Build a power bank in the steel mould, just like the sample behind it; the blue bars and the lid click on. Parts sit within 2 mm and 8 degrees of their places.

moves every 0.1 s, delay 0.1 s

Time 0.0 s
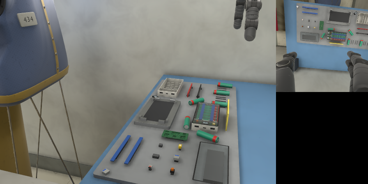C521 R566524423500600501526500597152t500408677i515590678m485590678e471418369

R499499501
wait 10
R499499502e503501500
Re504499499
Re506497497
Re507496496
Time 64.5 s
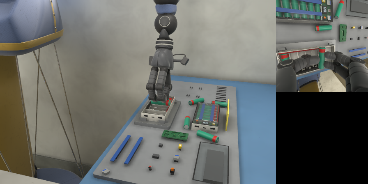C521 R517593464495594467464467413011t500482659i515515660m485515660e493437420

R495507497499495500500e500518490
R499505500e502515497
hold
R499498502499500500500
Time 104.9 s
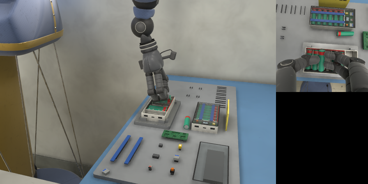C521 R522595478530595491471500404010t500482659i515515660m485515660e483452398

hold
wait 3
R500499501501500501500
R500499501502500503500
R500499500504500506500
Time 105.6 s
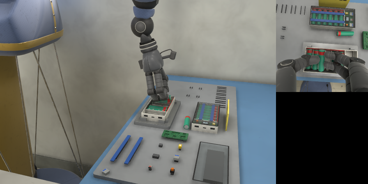C521 R522595479529595492471501404010t500482659i515515660m485515660e483452398

R501499499506500509500
R501499499507500510500
R501499499507500510500
R501499500505500507500
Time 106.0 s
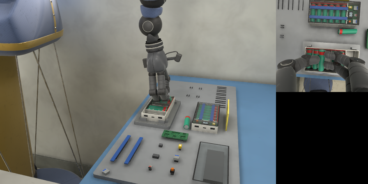C521 R522595478518598499470504405010t500482658i515515660m485515660e479453392

R501499501503500505500
hold
hold
hold
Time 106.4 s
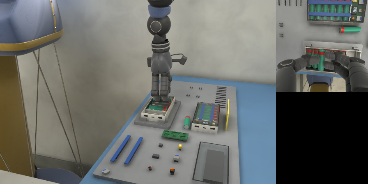C521 R523595478511599504470507405010t500482658i515515660m485515660e477454390

hold
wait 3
R499500501i500495497m500497499
R498501501
R498502501
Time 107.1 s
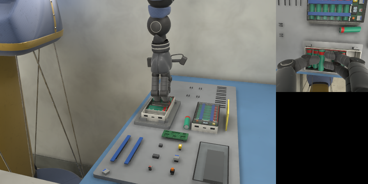C521 R522596478510599504470507405010t500482659i515515660m485515660e477454390

R499502501
R497502501
R496501502t500504498i500496498m500497499
R496503501501500504500t500502500i500498500m500499500e500502499
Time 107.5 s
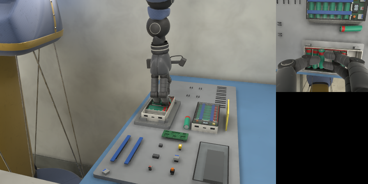C521 R522597478511599504470507405006t500484657i515513659m485513659e477455390

R499504501502500507500e501503500
R500504500502499506500i500498500e501505500
R500502501501499504500t500501500m500499500
R499500501t500499500i500501500m500501500
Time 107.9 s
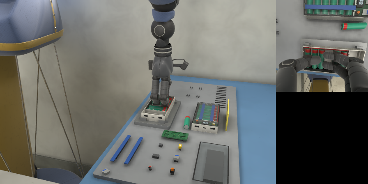C521 R521598478504600506470507405003t500486657i515512659m485512659e478456390

Rt500497501i500505501m500504501
Rt500494501i500507501m500507501
Ri500506501
hold
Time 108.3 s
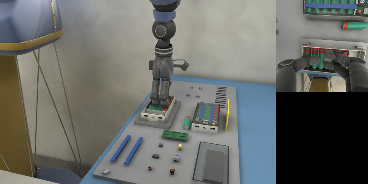C521 R521599478502600506470507405012t500482658i515516660m485516660e478456391

R500499501
hold
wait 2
R499494501
R499488501t500496500i500504500m500504500
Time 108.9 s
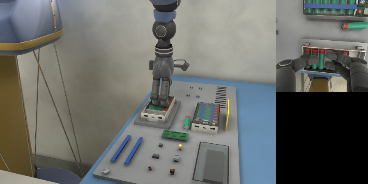C521 R521599478502600506470507405016t500480658i515518660m485518660e478456391

R499480501t500487502i500512500m500512500
R500475500t500482504i500520506m500520506
R502476497500501500500t500482512i500523517m500523517
R504482493t500484515
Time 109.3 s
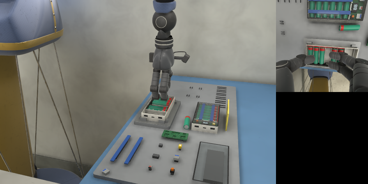C521 R521591478503600506470507405044t500466662i515533664m485533664e477452389

R507491487499501501500i500508509m500508509
R510497483498502501500e496495497
R512499480t500497502
R512498480498502500500t500500499
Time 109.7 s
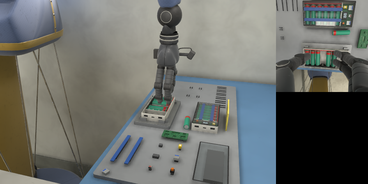C521 R524588473502600505468506405070t500453676i515546677m485546677e474449388

R512498479498502501500
R512498479498502501500
R512498478498502500500
R512499478498502500500
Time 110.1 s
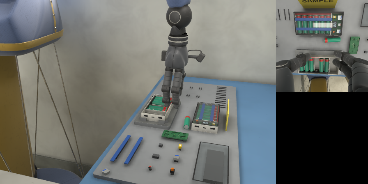C521 R531587462501600503465503406070t500453675i515545677m485546677e472448386

R512501479498502500500
R511503481498502500500
R508510486498502500500
R506516490e504510501
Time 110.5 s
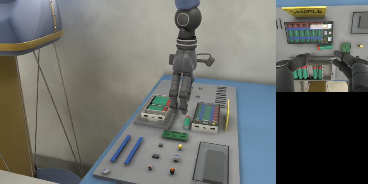C521 R536589453500600501462501407070t500453675i515545677m485546677e471449384

R503516495e505509503
R501511498
R499505500
hold
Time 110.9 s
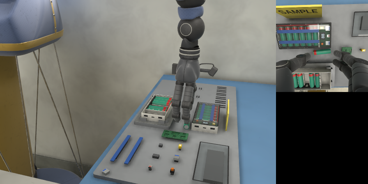C521 R537595451500600500462500408070t500453675i515545677m485546677e472452385

hold
R499499502
hold
hold
hold
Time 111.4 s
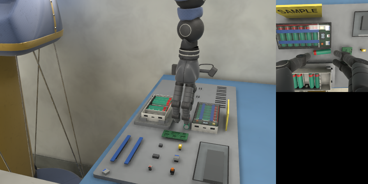C521 R537596451501600500462500408070t500453675i515545677m485545677e472452385

R500501502
R500505502
R499510502
R499514501
R499512501
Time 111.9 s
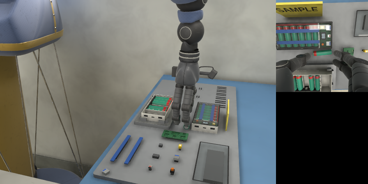C521 R537598451500600500462500408070t500453675i515545677m485546677e473454385

R499508501
R500503501500500500500
hold
hold
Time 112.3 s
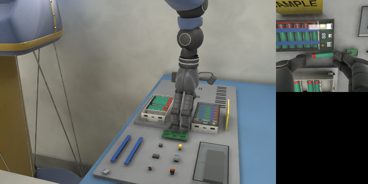C521 R537602451500600500462500408070t500453675i515545677m485546676e474456386

Rt500504495i500496494m500496494
Rt500505493i500495493m500495493
Rt500505493i500495493m500495493
Rt500504493i500497495m500496492
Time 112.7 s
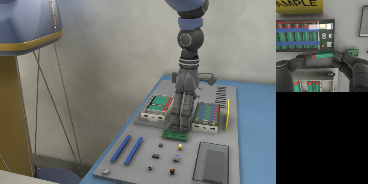C521 R537603451500600500462500408062t500457671i515542672m485541672e475457386

Rt500501501i500499501m500500501
Rt500502503i500497502m500500503
R499498501m500500504
Rt500504499i500495498m500497499
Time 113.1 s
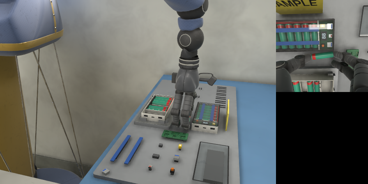C521 R537603451500600500462500408060t500458669i515542671m485540670e474457386

hold
Rt500504498
hold
R499497501
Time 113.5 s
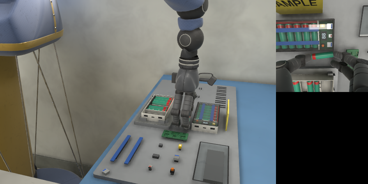C521 R537602451500600500462500408057t500459669i515541670m485537669e474457386

R499493501
R499487502500501500500
R500480507500504500500
R501475515500508500500
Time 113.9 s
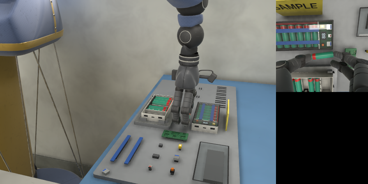C521 R537599451500600500461500408057t500459669i515541670m485537669e473455385

R503479529500516500500
R505487542500525500500e520502522
R506495552500531501500e527508530
R507497556500534501500e528512532
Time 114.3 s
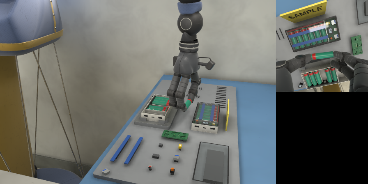C521 R539592462501600500441501419057t500459669i515541670m485537669e477453390

R506499558500535500500e528516534
R507498557500535500500e527517535
R506501556500534500500e526519536
R506504552500531499500e523518535
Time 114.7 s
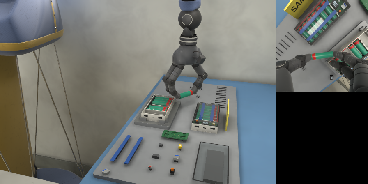C521 R542592488500600500407500464057t500459669i515541670m485537669e489458405

R504513542500524499500
R503519529500517500500
R501519515501509500500
R500514505
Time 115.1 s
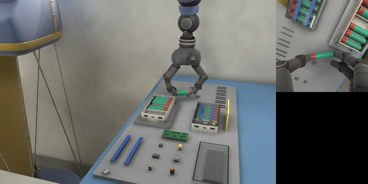C521 R544598504499600500400499495057t500459669i515541670m485537669e497466418

R498508500
R499503501500500499500
R500501502
Rt500502499i500496499
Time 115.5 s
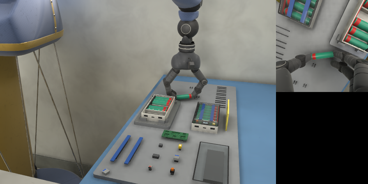C521 R544602504500600500400500496057t500459669i515541670m485537669e498470418

R499500501t500501500i500499500
Rt500499501i500501501m500501501
Rt500499503i500502504m500502504
R499498501t500497506i500501505m500504506
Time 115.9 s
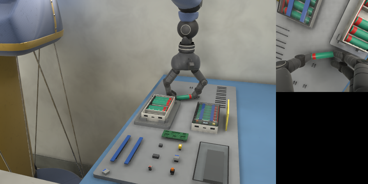C521 R544603504500600500400500496059t500458669i515543670m485537669e498470418

Rt500497506i500503506m500503506
Rt500498503m500503504
Rt500498501m500502502
Rt500498500
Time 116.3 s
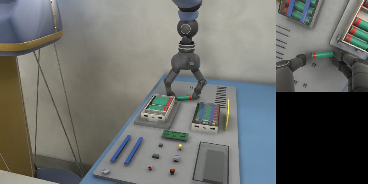C521 R544602504500600500400500496065t500455675i515544676m485542676e498470418

Rt500499500i500503501
Rm500501501
Ri500504501
hold
R499500501i500505501m500502501
R499496501
R499492501500501500500t500503495i500498494m500499494
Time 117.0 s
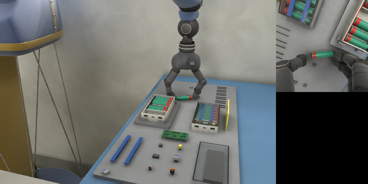C521 R544602504500600500400500496067t500454675i515544677m485542677e498470419

R499487500500504500500t500508490i500487483m500491483
R499485500500507500500t500511484i500487484m500490484
R499489500499515499500t500510488i500489490m500491490
R499495500499523500500t500506493i500490497m500490497
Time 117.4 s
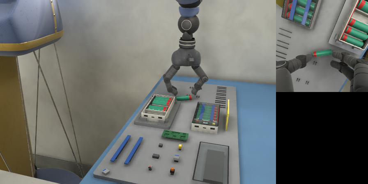C521 R544598504500600500400500501050t500462665i515535663m485534663e497468417

R500499500500531500500t500503498i500494499m500494499e499509497
R500499499500536500500t500503500i500495500m500495500
R499499499500538500500t500505501i500496500m500496500
R499499500500538500500t500506500i500497500m500497500
